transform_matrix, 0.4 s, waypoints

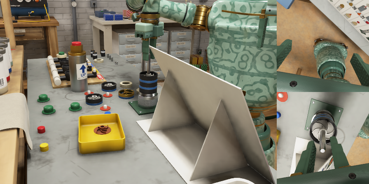R 507 -223 203, 0 0 -100, -100 -3 0, 28. L 526 220 306, 0 0 -100, 0 -100 0, 110. Base. Camera 1263 372 430, -71 -61 -36, -65 76 1
right matrix: 0.026 -1.000 0.004 0.507 -1.000 -0.026 0.001 -0.223 -0.001 -0.004 -1.000 0.203; gripper: 0.028
left matrix: 1.000 0.001 -0.001 0.526 0.001 -1.000 0.000 0.220 -0.001 0.000 -1.000 0.306; gripper: 0.110
base: 0.000 0.000 0.000

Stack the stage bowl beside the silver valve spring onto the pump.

right matrix: 0.052 -0.999 0.003 0.505 -0.999 -0.052 0.001 -0.246 -0.001 -0.003 -1.000 0.239; gripper: 0.034
left matrix: 1.000 0.001 -0.001 0.526 0.001 -1.000 0.000 0.220 -0.001 0.000 -1.000 0.305
